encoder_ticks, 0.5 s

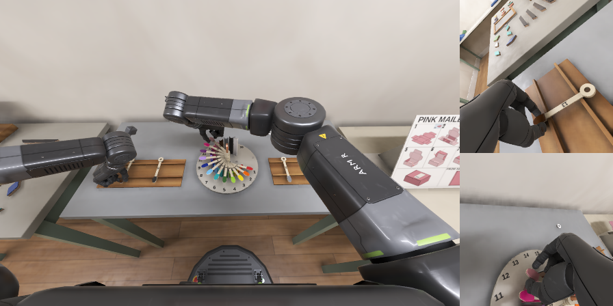R joints 90 -11 -96 61 60 -103 119, 530 74 947, 0 0 -100, 66 -75 0, 9, tips 15 30 124, 15 64 125, 7 43 74, -10 40 66, -21 39 59. L joints 97 64 -118 115 60 -99 146, 380 411 877, 0 0 -100, 3 -100 0, 2, tips 15 -36 124, 15 -61 125, 6 -44 67, -9 -40 59, -21 -39 54. Torso joints 305. Base. Head 0 49. Camera 86 3 1391, 64 0 -77, 0 -100 0
3076,1921,953,2741,2726,879,3398,9,15,30,124,15,64,125,7,43,74,-10,40,66,-21,39,59,3149,2780,710,3356,2735,924,3706,2,15,-36,124,15,-61,125,6,-44,67,-9,-40,59,-21,-39,54,305,0,0,2048,2046,2601

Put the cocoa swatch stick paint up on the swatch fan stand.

3101,1927,974,2752,2737,854,3390,9,15,30,124,15,64,125,7,43,74,-10,40,66,-21,39,59,3168,2789,721,3368,2747,903,3692,0,16,-46,121,17,-49,121,6,-44,66,-10,-40,59,-20,-39,55,305,0,0,2048,2046,2600
